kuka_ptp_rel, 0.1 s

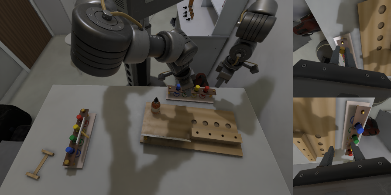R joints 91 32 -117 120 -45 -20 108, 462 -134 143, 18 32 -93, -87 50 0, 50. L joints 89 -1 -113 75 -68 5 1, 538 22 127, 0 0 -100, 23 -97 0, 16. Torso joints 788. Base. Camera 636 -520 666, -42 34 -84, 65 76 -1

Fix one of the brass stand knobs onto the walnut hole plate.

R: PTP_REL {A1 0.67, A2 3.72, A3 -0.91, A4 -2.19, A5 1.26, A6 5.73, A7 -10.28}
L: PTP_REL {A1 -0.58, A2 -0.21, A3 -0.30, A4 -0.64, A5 0.37, A6 -0.23, A7 -0.34}
L: GRIP(0.0)
